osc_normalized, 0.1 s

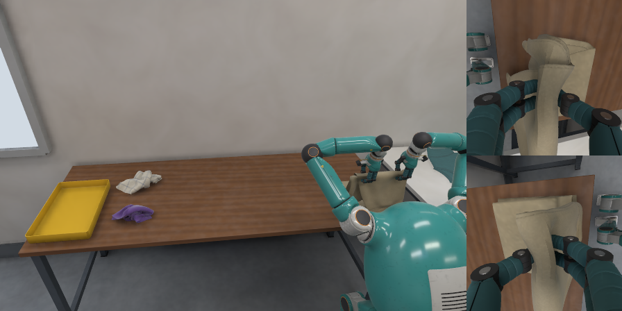R 351 -112 1033, 27 0 -96, -96 3 -27, 6, tips 0 -11 142, 12 12 146, -12 13 146. L 354 63 1031, 27 -1 -96, 96 -3 27, 11, tips 0 16 144, 12 -12 145, -12 -12 145. Base. Camera -737 849 1877, 85 -11 -52, -13 -99 0

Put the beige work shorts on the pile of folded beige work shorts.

[0.054, -0.007, -0.026, -0.007, 0.050, 0.001, 1.00, 0.000, 0.000, 0.000, 0.000, 0.000, 0.000, 0.000, 0.000, 0.000, 0.057, -0.004, -0.029, 0.004, 0.043, 0.001, 1.00, 0.000, 0.000, 0.000, 0.000, 0.000, 0.000, 0.000, 0.000, 0.000, 0.000, 0.000, 0.000]
